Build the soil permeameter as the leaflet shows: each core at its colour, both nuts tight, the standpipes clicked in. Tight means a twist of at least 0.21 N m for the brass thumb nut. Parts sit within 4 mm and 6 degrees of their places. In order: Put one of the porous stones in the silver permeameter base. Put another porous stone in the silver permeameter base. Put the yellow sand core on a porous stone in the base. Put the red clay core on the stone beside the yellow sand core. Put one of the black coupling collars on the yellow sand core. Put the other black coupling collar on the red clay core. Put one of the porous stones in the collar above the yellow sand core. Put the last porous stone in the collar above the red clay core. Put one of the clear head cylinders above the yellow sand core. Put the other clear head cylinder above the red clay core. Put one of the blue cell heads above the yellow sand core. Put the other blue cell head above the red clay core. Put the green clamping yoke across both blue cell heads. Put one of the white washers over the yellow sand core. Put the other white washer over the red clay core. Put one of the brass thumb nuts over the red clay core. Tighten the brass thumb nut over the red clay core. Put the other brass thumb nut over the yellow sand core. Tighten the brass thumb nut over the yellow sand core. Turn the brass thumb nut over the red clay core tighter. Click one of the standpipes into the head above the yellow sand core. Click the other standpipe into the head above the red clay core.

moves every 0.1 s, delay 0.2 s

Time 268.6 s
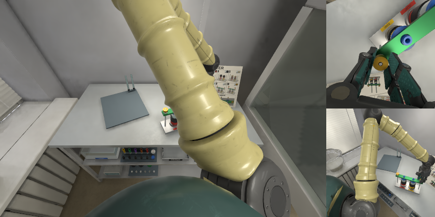C545 R556631397499600499418500557027e480496349 E461545

hold
hold
hold
R500500500500500500514
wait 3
R500499499501489499500
R502498500501469499500
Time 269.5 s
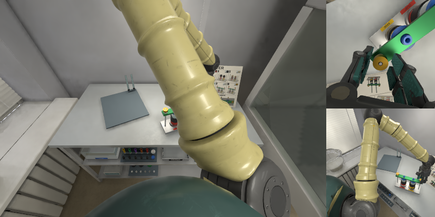C545 R556631397499600499418500557041e480496349 E461545

R503498500500455499500
R502499500500450500500
R500500500500448500500
R500500500500448500500
R499499500500447500500
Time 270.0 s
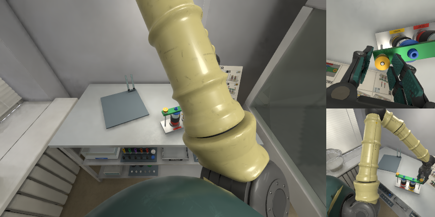C545 R557631397500600500400500501041e491486347 E461545

R499499500500448500500
R500499500500448500500
R500500500500448500500
R499500500500448500500
R499500499500448500500
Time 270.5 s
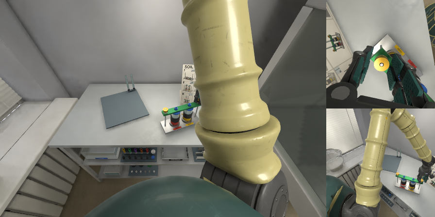C545 R557631398500600500445500416041e514475343 E461545

R499499500500448500500
R499499500500448501500
R499500500500448501500
R499500499500449500500
R499500499500448500500
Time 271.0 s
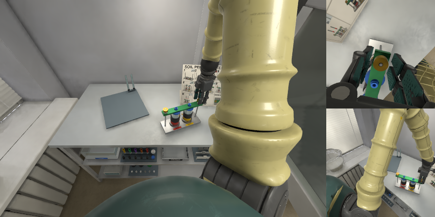C545 R557630398500600500541500409041e537469340 E461545

R498499499500448500500
R499499500501448500500
R499500500501448500500
R499500499500456500500
R499500499500477500500e521503498
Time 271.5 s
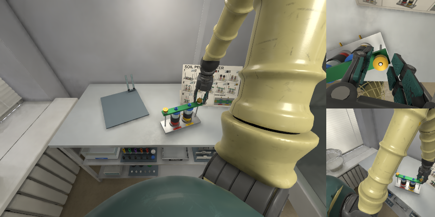C545 R557630398500600500599500484041e557469338 E461545

hold
hold
hold
R500499500500501500460
hold
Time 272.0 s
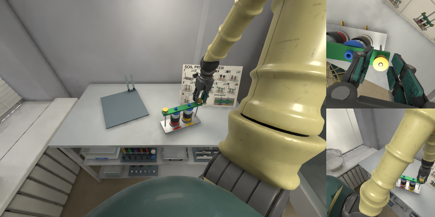C545 R557631398500600500597500525041e566470337 E461545

R500500499
hold
R500500499500508500500
R500500499499528500500
R500500499499546500500
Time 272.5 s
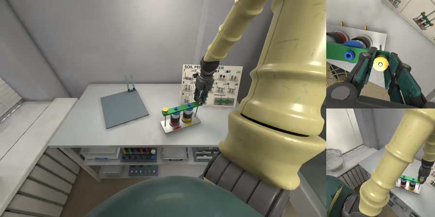C545 R557631398500600500597500524027e566470337 E461545

R500500500500553499500
R500500500500553499500
R500499500499553499500
R501499500499548499500
R501499500500533499500
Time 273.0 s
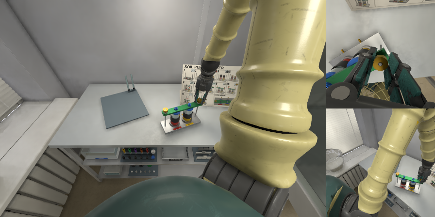C545 R557631398499600500586501449027e551469339 E461545

R501499500500522499500
R501499500500518499500
R500499500500517499500
R500499500500517499500
R501499501500517500500
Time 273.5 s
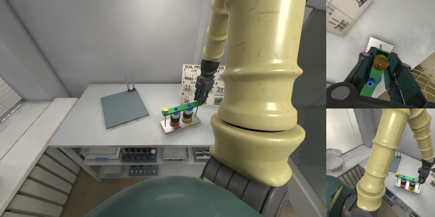C545 R557631398499600500541500409027e537469340 E461545

R501499501500518500500
R500500500500497500500
hold
hold
hold
